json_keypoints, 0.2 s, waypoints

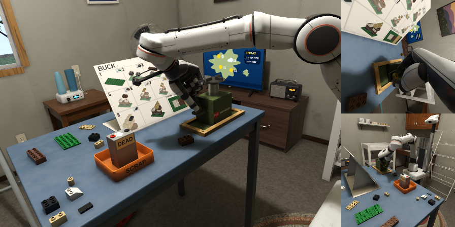R 616 101 98, -38 -31 -87, 62 -78 0, 11, tips 21 45 176, 22 89 178, 9 64 89, -14 61 80, -31 59 72. Base. Camera 70 690 398, 71 -60 -37, -67 -74 -9
{"arm": {"points": [661.8, 138.3, 202.1, 606.0, 113.1, 97.7, 625.1, 89.1, 97.8], "thumb": [21.5, 44.6, 176.1], "index": [22.1, 88.8, 178.3], "middle": [9.0, 64.3, 89.4], "ring": [-14.4, 60.9, 79.5], "little": [-31.2, 59.1, 72.1]}, "base": [0.0, 0.0, 0.000]}

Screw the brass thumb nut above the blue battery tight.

{"arm": {"points": [645.3, 152.9, 201.7, 599.6, 110.4, 97.7, 629.8, 92.5, 97.7], "thumb": [21.4, 40.9, 175.9], "index": [22.1, 90.7, 178.4], "middle": [8.8, 63.9, 89.7], "ring": [-14.5, 59.8, 79.7], "little": [-30.6, 59.0, 72.1]}, "base": [0.2, 0.1, 0.000]}
